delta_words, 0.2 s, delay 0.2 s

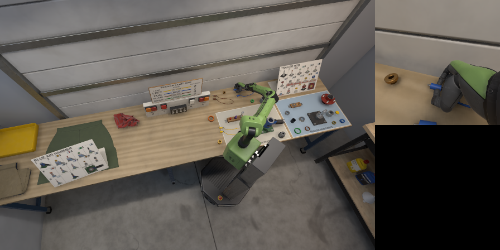R 477 1603 1223, -48 87 -6, -18 -4 98, 3, tips 18 33 106, 18 58 108, 7 44 68, -10 40 60. Base. Camera 1600, 0 89 46, 100 0 0

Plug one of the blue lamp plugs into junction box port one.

R right 4 up 10 near 1 tipnear 8 ccw 1 tipright 1 close 3t500509496i503489494m500500496r500502497
